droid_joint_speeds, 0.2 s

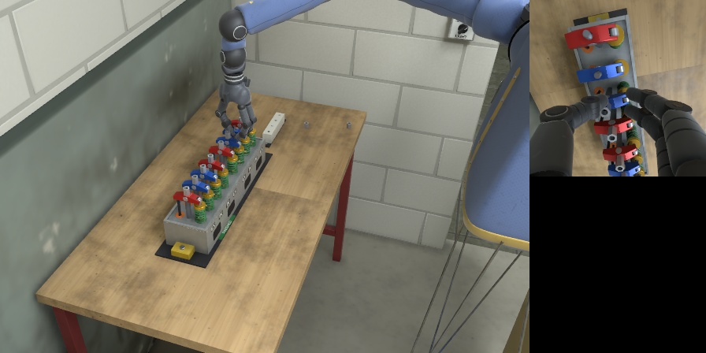R joints 95 32 -112 79 -71 8 -30, 892 -249 209, 0 1 -100, -98 21 1, 26, tips 0 -27 178, 15 22 178, -15 22 178. Torso joints 918. Base. Camera 250 1156 1162, 29 -75 -60, -93 -36 0

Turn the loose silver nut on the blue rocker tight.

[-0.01, 0.02, 0.04, 0.19, -0.02, -0.07, 0.16, 0.86, 0.000, 0.005, -0.004, 0.000, 0.000, 0.000, 0.000, 0.000, 0.000, -0.002, 0.000, 0.000, 0.00]
